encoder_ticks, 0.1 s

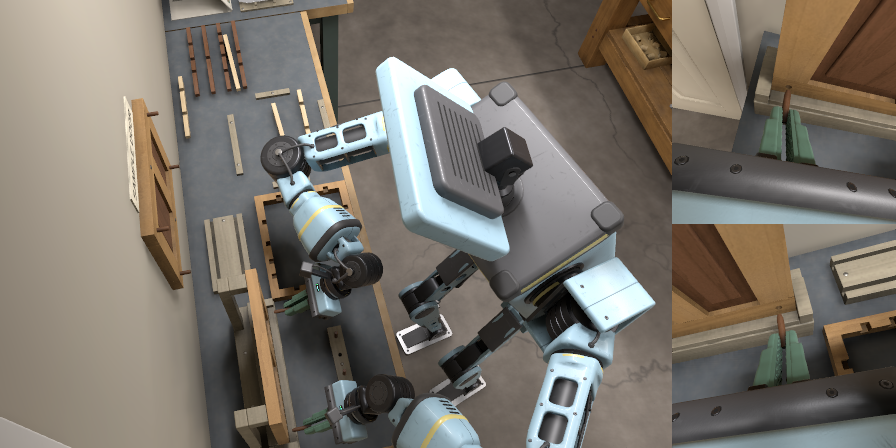R joints 101 25 -93 124 28 -109 107, 491 -103 88, 72 -21 -66, -28 -96 1, 7. L joints 128 41 -122 120 -149 52 -88, 566 146 88, 71 -21 -67, -28 -96 0, 7. Torso joints 409. Base. Camera 636 384 1374, -23 -43 -87, -88 47 0
3194,2333,988,3461,2362,806,3269,7,3507,2518,660,3412,349,2639,1042,7,409,0,0,2048

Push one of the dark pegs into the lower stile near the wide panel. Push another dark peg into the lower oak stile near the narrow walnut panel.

3192,2335,988,3459,2357,811,3271,0,3503,2516,660,3408,347,2638,1043,0,409,0,0,2048
